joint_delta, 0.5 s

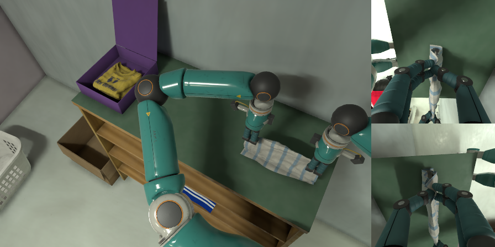R joints 138 46 -73 95 111 -98 -103, 464 -1 970, 0 1 -100, -100 -9 0, 0, tips 0 -5 143, 12 6 144, -12 7 145. L joints 139 80 -77 114 -63 98 72, 443 190 977, 1 -2 -100, 100 8 1, 0, tips 0 4 142, 12 -5 144, -12 -5 144. Torso joints 323. Base. Camera -26 42 1758, 41 37 -83, 61 -79 -6

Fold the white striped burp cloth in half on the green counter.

R500509507532508502526500t500522486i500483491m500482491 L503511507530511498521501t500479486i500517491m500517491 B500500500
